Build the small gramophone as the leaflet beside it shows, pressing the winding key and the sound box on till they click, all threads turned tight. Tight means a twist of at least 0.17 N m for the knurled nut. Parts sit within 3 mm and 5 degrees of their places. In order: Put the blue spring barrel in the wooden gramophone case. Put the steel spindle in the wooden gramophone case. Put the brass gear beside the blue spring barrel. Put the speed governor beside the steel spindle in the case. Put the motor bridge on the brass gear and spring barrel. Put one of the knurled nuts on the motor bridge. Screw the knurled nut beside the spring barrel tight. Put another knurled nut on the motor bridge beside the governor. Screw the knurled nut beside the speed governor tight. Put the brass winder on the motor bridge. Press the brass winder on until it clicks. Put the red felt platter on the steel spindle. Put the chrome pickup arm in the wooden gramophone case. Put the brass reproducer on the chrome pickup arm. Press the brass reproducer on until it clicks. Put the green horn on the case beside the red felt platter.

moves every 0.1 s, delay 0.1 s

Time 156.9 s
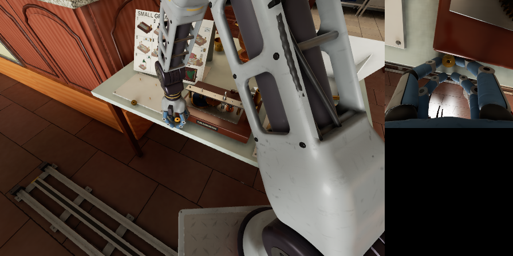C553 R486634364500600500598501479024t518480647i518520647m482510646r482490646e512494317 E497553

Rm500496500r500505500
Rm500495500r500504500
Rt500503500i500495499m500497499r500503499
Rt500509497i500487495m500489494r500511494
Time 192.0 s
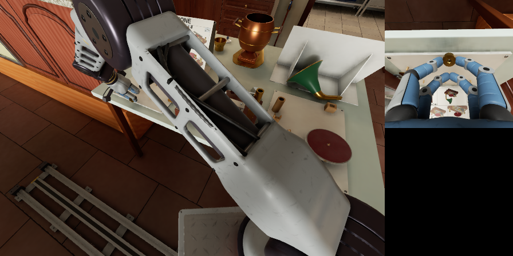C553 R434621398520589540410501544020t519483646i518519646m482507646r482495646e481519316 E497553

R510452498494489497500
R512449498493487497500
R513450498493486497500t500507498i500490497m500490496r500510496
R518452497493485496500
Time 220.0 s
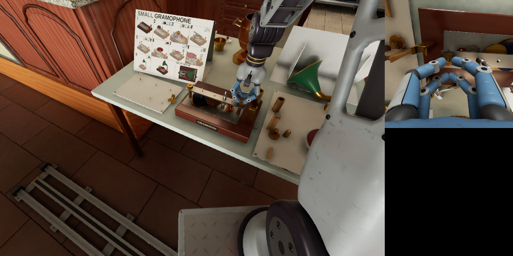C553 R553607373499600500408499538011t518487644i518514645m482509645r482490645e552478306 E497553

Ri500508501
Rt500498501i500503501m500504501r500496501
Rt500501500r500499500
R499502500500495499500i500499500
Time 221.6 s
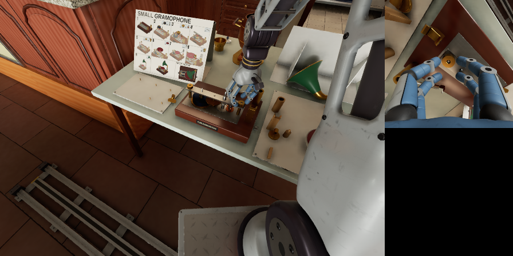C553 R551609373500600500404500471030t518477647i518522646m482522646r482477646e550478308 E497553

Rt500501500m500501500
Rt500504500i500497500m500497500r500503500
Rt500505500i500496500m500496500r500505500
Rt500505500
Rt500501499i500496500m500496500r500505500
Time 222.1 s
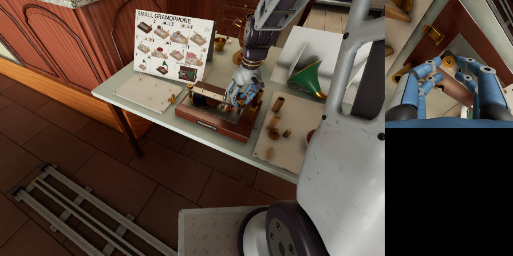C553 R550609373500600501405500470025t518479647i518520646m482519646r482480646e550478308 E497553

R500501500t500500499i500496500m500496500r500505500
Ri500501500m500496500r500505500
Rm500496500r500505500
Rm500496500r500505500
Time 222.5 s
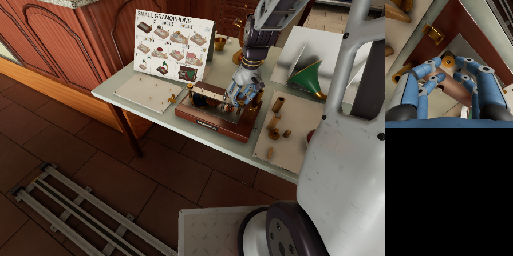C553 R550609373500600500405500470024t518479647i518519646m482515646r482486646e550478308 E497553

Rr500505500
Rm500496501r500505500
Rm500496501r500505500
Rm500496500r500505500
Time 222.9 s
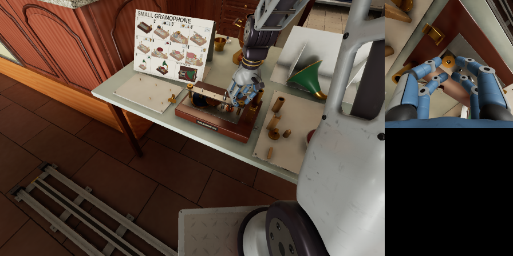C553 R550609373500600501405500470025t518479647i518520646m482512646r482491647e550478308 E497553

Rm500495500
Rm500495500
Rm500495500
Rt500508497i500488496m500488494r500514493
Rt500517493i500476490m500477486r500525485
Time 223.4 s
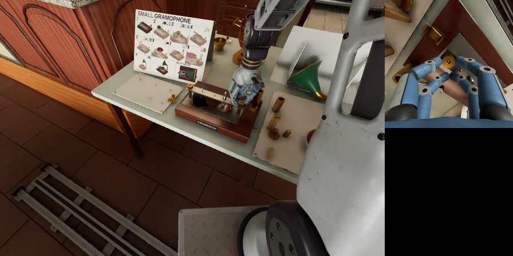C553 R551609373500600501405500470024t518480646i518520646m482507647r482494647e550478308 E497553

Rt500522491i500469485m500470480r500533479
R501500501500505500500
R502500501500512500500
R503500501500517500500
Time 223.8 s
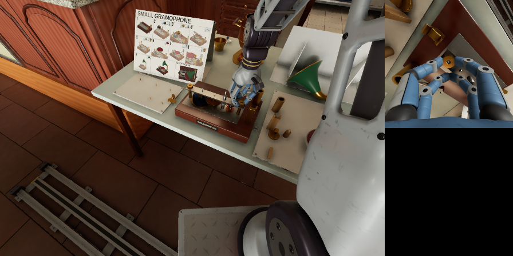C553 R551610373500600500403500475017t518484645i518516645m482506646r482496646e550479308 E497553

R503500501500519500500
R503500501500519500500
R503500500500519500500
R503500500500519500500
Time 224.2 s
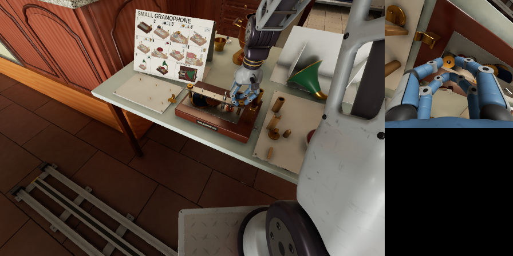C553 R552609373500600500400500502018t517483645i518517645m482506646r482496646e551479308 E497553

R503500500500519500500
R503500500500519500500
R503500499500519500500
R502500499500515500500
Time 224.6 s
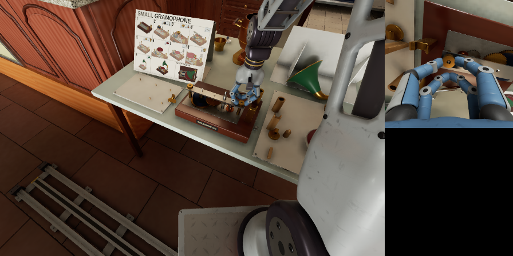C553 R553609373500600501404500529018t517483646i518517645m482506646r482496646e551479308 E497553

hold
hold
R500500500500500500500i499471485
Ri498471485
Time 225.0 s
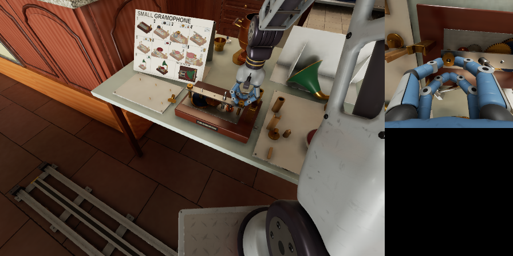C553 R554609374500600501408500538017t517484645i518516645m482506646r482496646e552479308 E497553

Rt502519491i498472486
Ri498472486
Ri498472486
R500500500i498472486
Rm500472481r500530480
Rr500529480
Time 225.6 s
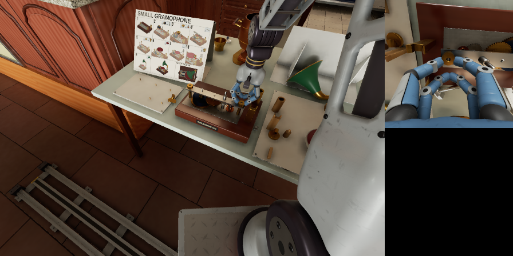C553 R554609374500600501407500538016t518484645i518515645m482506645r482496646e552479308 E497553

Rm500473481
R500500500m500474482r500528480
Rm500474482r500527480
Rm500475482r500526481
Rr500525481
Rt500515493i500479490m500483488r500518487
Rt500505498i500492497m500498497r500502497
Rt500499500i500500501m500507501r500493501
Ri500501500m500507502r500493502
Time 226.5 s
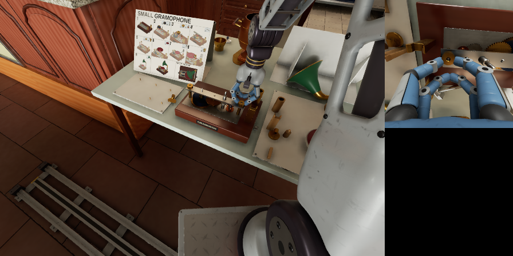C553 R554609374500600501407500538017t518483646i518516645m482508643r482496643e552479308 E497553

Rm500506502r500493502
Rt500499500i500500499m500503501r500497501
Rt500497499i500502499m500502500r500498500
Rt500493500i500506500m500506501r500494501
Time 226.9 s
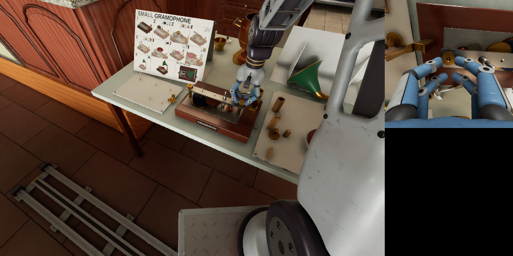C553 R554609374500600501407500538020t518481646i518518646m482514645r482489645e552479308 E497553

Rt500493501i500507501m500510501r500490501
Rt500496501i500505501r500488501
R500500500500499500500t500500501i500502501
R498498498499493500500t500502500m500502501
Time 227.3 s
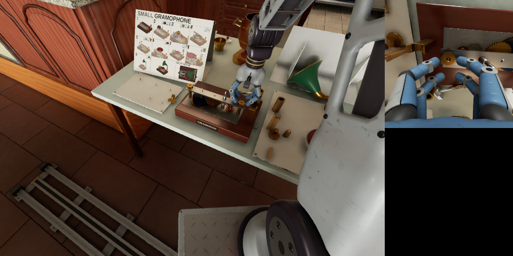C553 R554609374500600501407500538033t518474646i518523646m482523646r482479646e552479308 E497553

R496496496499486500500t500503500i500501501
R496497498500482500500
R497499500500481500500i500498500m500499500r500501500
R497501500500481500500i500498500
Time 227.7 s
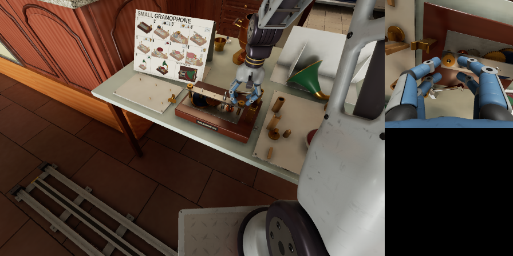C553 R553608373500600500402500518031t518477646i518524647m482524647r482476646e551478307 E497553

R497500500500482500500m500499500
R497500500500482500500m500499500
R497500500500482500500
R498501499500482500500
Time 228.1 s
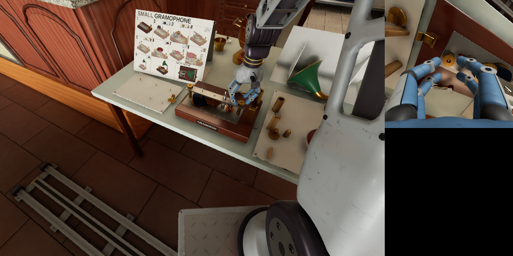C553 R551608373500600500401500490029t518478646i518522647m482523647r482477646e550478307 E497553

R498502499500483500500
R498502500500489500500
hold
hold
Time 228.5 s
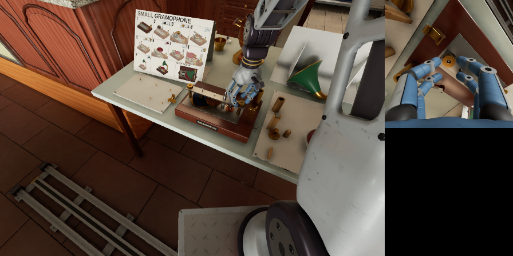C553 R550609373500600500405500470029t518478646i518522647m482523647r482477646e550478308 E497553

Rt500501500i500498500m500498500
Rt500504500i500495500m500495500r500504500
Rt500504500
Rt500504500i500495500m500495500
Rt500504500i500499500m500495500r500504500
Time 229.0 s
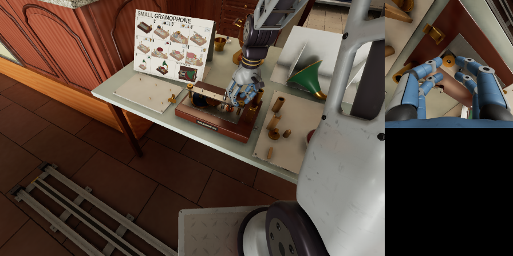C553 R550609373500600500405500470022t518481646i518519647m482518647r482481646e550478308 E497553

Rt500499500m500495500r500504501
Rm500495500
Rm500495500r500504501
Rm500495500r500506500
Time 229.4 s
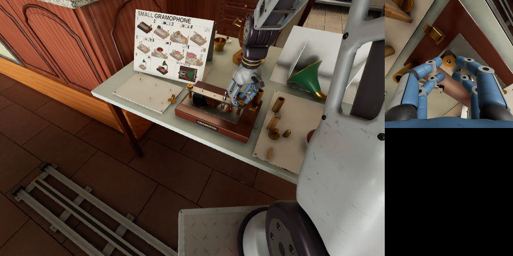C553 R551609373500600500405500470023t518480647i518519647m482513647r482484647e550478308 E497553

Rm500495500r500506500
Rm500495500r500507499
Rm500495500r500506500
Rm500496500r500506500
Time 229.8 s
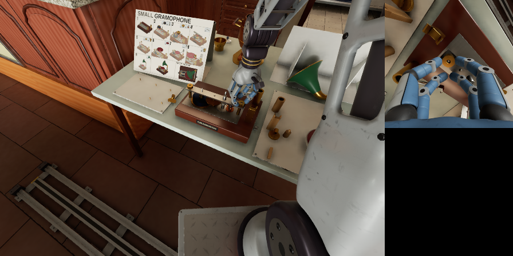C553 R550609373500600500405500470023t518480647i518519647m482508647r482491647e550478308 E497553

Rt500505499i500492498m500494497r500506497
Rt500513495i500480492m500482490r500517490
Rt500519492i500471486m500473483r500526483
R501500500500501500500t500518492
R502500500500508500500t500520491i500470484m500472482r500527483
R503500500500515500500i500469483m500472481r500528482
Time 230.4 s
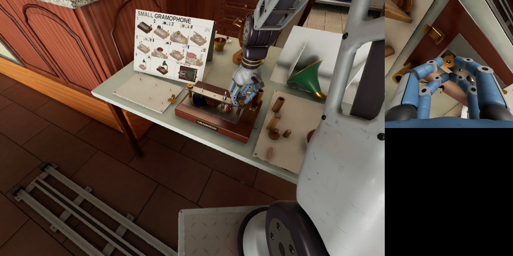C553 R551609373500600500404500472018t518483646i518517646m482504646r482495645e550478308 E497553

R503499501500518500500i500469484
R503499501500518500500m500472482
R503500500500518500500
R503500500500519500500
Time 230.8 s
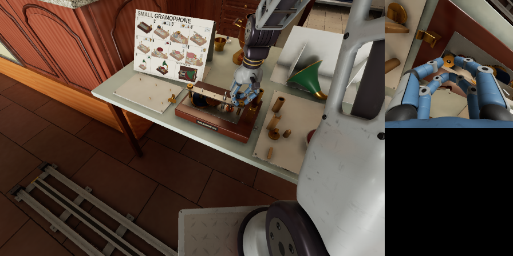C553 R552609373500600500400500498017t517484646i518516646m482504645r482494645e551479308 E497553

R503499500500519500500
R503499500500519500500
R503500499500519500500
R503500499500518500500
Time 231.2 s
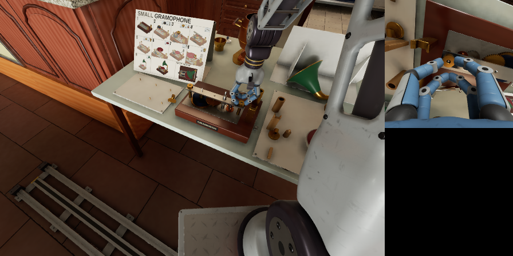C553 R553609373500600500402500522018t516483646i518517646m482504645r482494645e551478308 E497553

R502500499500512500500
hold
R500500497
Ri499470484
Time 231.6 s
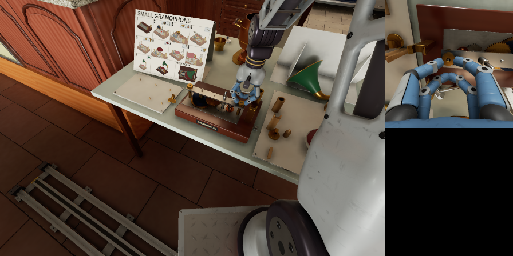C553 R554609374500600501408499539016t517484646i518516646m482504645r482494645e552478307 E497553

R500500500500500500500i499470484
Ri498470484
Ri498471485
Rt502520490i498471485
R500500500500500500500i498471485
Ri498471485
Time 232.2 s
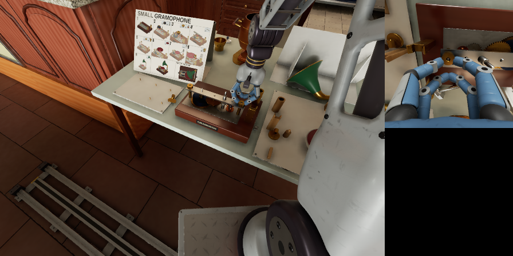C553 R554609374500600502408499539015t518484645i518515646m482504645r482494645e552479308 E497553

Rm500473482r500527482
Rr500526482
Rt500518491i500473486m500475483r500525483
Rt500509496i500486494m500489493r500511493
Rt500499500i500499500m500503500r500497500
Ri500501500m500504501r500496501
Rm500504501r500496501
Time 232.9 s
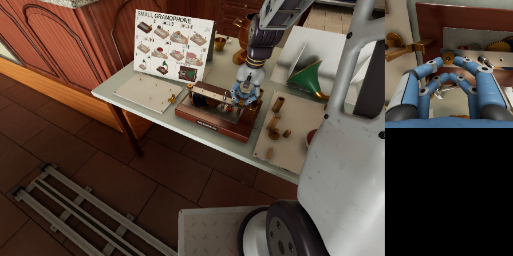C553 R554609374500600502408499539018t518482646i518516646m482506645r482492645e552479308 E497553

Rt501500500i500501500m500503501
Rt500499500m500503500r500498500
Rt500495500i500505500m500506500r500495500
Rt500492500i500508500m500510500r500490501
Rt500493500i500507500m500513501r500488501
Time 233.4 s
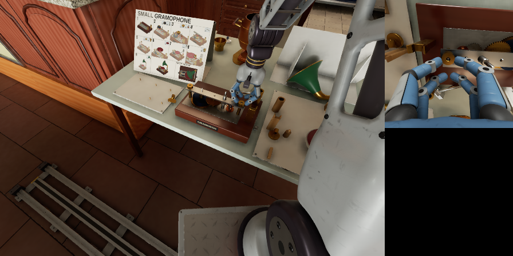C553 R554609374500600502408499539023t518480646i518518646m482510646r482489645e552479308 E497553

Rt500497501i500503501
R499499499499495500500t500501501i500499501
R497497497499487500500t500503500i500498500
R497497497499482500500
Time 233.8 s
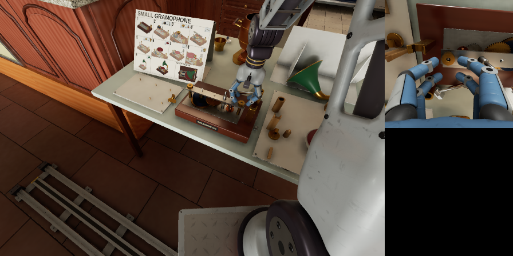C553 R554609374500600501406500534034t518474647i518524647m482523646r482477646e551478307 E497553

R497499499500481500500t500503500
R497500501500482500500m500499500r500501500
R497500500500482500500
R497500500500482500500
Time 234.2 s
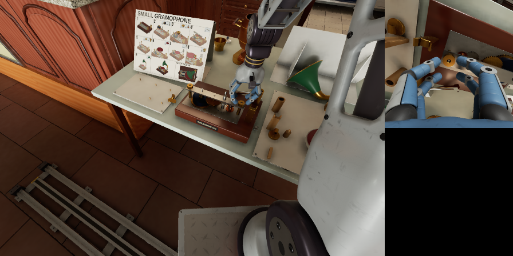C553 R552608373500600500400500510029t518477647i518523646m482523646r482477646e551478307 E497553

R497500500500482500500
R497501500500482500500
R497502500500482500500
R498502499500486500500
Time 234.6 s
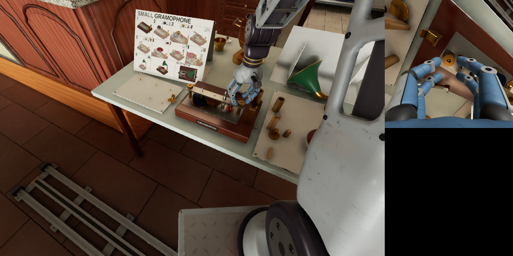C553 R551608373500600500402500482029t518478647i518523646m482522646r482478646e550478307 E497553

hold
R500500500
hold
Rt500504500i500497500m500497500r500503500
Rt500505500i500496500m500496500r500504500
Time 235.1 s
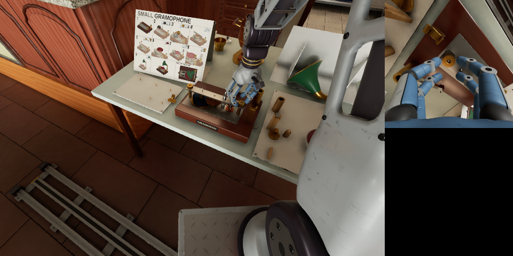C553 R551609373500600500405500470029t518478647i518523646m482522646r482478646e550478307 E497553

Rt500505500i500496500m500495500r500504500
Rt500505500i500496500m500495500r500504500
Rt500500499i500495500m500495500r500504500
Rt500500499i500501500m500495500r500504500
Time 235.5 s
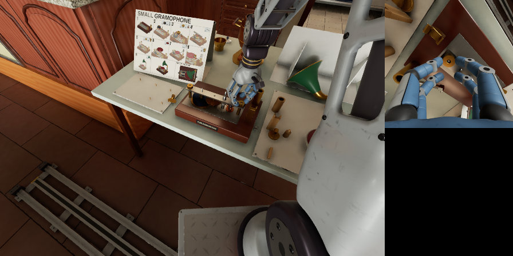C553 R551609373500600500404500470021t518482647i518519647m482517646r482482646e550478307 E497553

Ri500501500m500495500r500504500
Rm500495500r500504500
Rm500495500r500504500
Rm500495500r500504500
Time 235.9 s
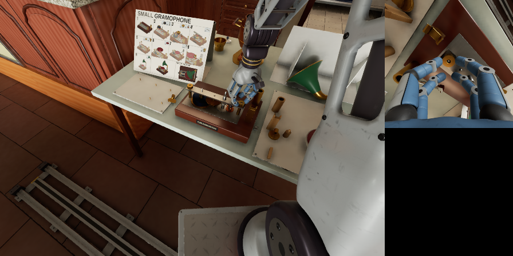C553 R551609373500600500404500470023t518481646i518520647m482511647r482487646e550478307 E497553

Rm500495500r500504500
Rm500495500r500505500
Rr500505500
Rr500505500
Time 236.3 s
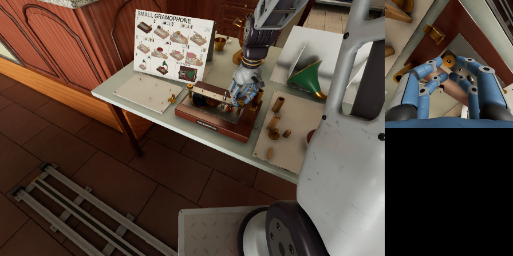C553 R551609373500600500404500470023t518481646i518520647m482506647r482491647e550478307 E497553

Rt500505498i500491497m500492496r500507496
Rt500514495i500479492m500480489r500518490
Rt500521491i500469485m500470481r500528482
Rt500522490i500469484m500470480r500529481
R501500500500504500500m500470480
R502500500500512500500t500522490r500529482
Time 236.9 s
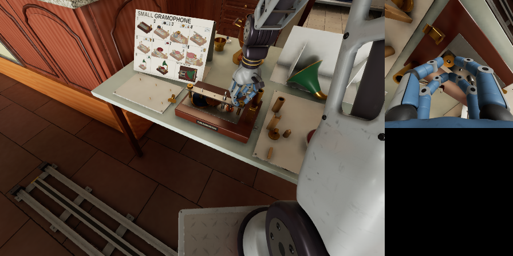C553 R551609373500600500404500473017t518484646i518517646m482504646r482494645e550478307 E497553

R503500501500517500500
R503500501500518500500
R503499500500519500500
R503499500500519500500
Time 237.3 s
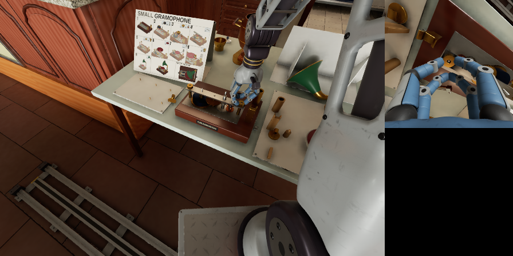C553 R552609373500600500400500499017t517484646i518517646m482504646r482494645e551478307 E497553

R503500500500519500500
R503500500500519500500
R503500499500519500500
R503500499500519500500
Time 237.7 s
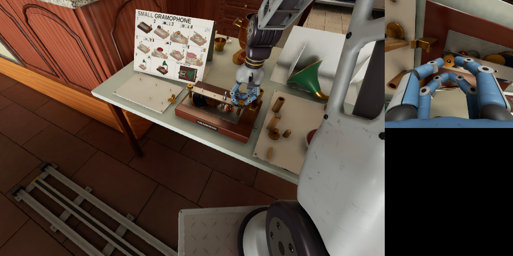C553 R553609373500600500403500523018t516484646i518517646m482504646r482494645e551478307 E497553

R502500499500514500500
R500500498499507500500
hold
Rt502520490i499469485
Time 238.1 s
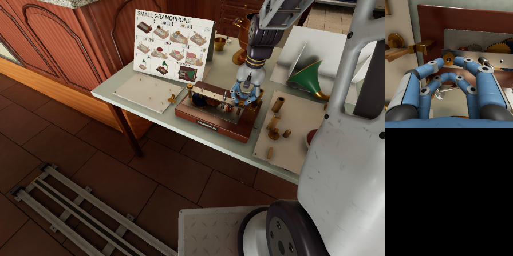C553 R554609374500600501408500538016t516484646i518517646m482504646r482494645e552478307 E497553

R500500500500500500500i499470485
Ri498470485
Rt502521490i498471485
Ri498471485
Ri498471485
R500500500500500500500i498471485
hold
Rm500472481r500528482
Rr500527482
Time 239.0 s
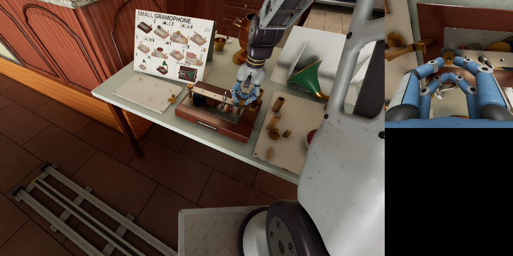C553 R554609374500600501408500538015t518485646i518516645m482503645r482494645e552479308 E497553

R500500500m500473481r500526482
hold
Rm500474481r500525482
Rm500475482r500524483
Rt500516493i500478490m500483487r500517488
Rt500505498i500492497m500498497r500502497
Rt500499500i500500501m500507501r500494501
Ri500501500m500507502r500493502
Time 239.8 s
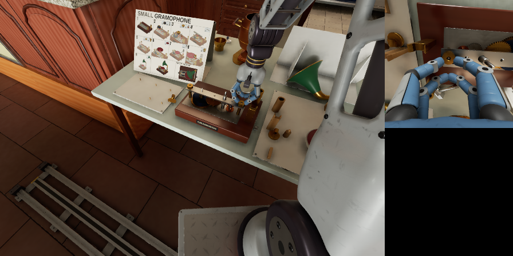C553 R554609374500600501408500538017t518484646i518517646m482504643r482492643e552479308 E497553

Rm500506502r500494502
Rt500500499i500500499
Rt500497499i500502499m500502500r500498500
Rt500493500i500507500m500507501r500493501
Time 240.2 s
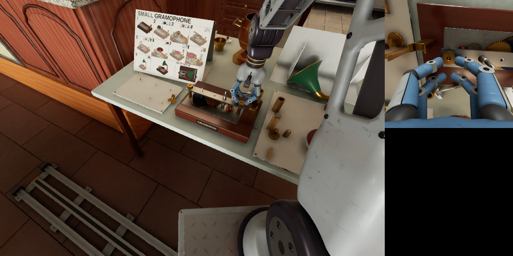C553 R554609374500600501408500538021t518482646i518519646m482511645r482486645e552479308 E497553

Rt501492501i500508501m500511501r500490501
Rt501495501i500505501m500512501
R500500500500499500500t500500501i500501501r500495501
R498499498499492500500i500499500
